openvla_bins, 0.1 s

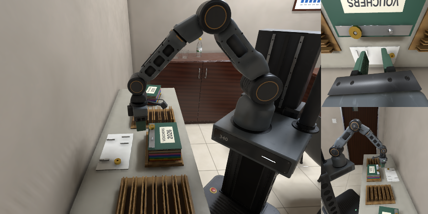R -85 77 790, 1 88 47, 21 46 -87, 35. Base. Camera 569, -1 -89 -46

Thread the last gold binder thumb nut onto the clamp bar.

119 133 120 128 115 121 95 128 128 128
